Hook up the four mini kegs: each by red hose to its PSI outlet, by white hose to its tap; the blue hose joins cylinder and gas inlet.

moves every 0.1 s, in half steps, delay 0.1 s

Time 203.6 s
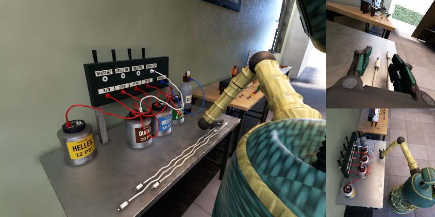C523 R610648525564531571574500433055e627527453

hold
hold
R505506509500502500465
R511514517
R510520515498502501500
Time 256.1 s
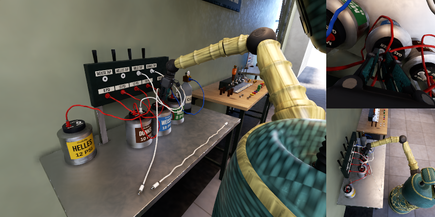C523 R503593515473595515451500413019e613502440

hold
hold
hold
R501502502
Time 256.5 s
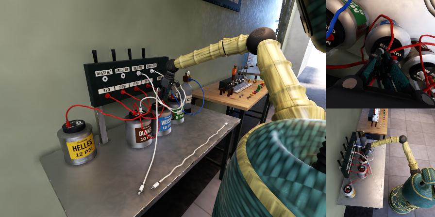C523 R503593515473595515452500412008e613502440

R502512504
R502526504499500498500e496512509
R502538504498500496500e491516512
R503550505497502495500e486518512
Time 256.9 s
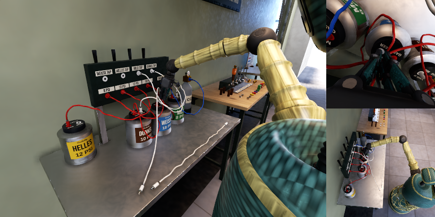C523 R503593515472595515452500412007e613503440

R503556505496502493500
R502552504
R502554504
hold
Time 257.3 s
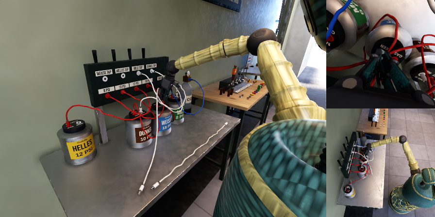C523 R503594515472595516451500413008e613504441

R502554504493500492500
hold
hold
R501534502497500495500
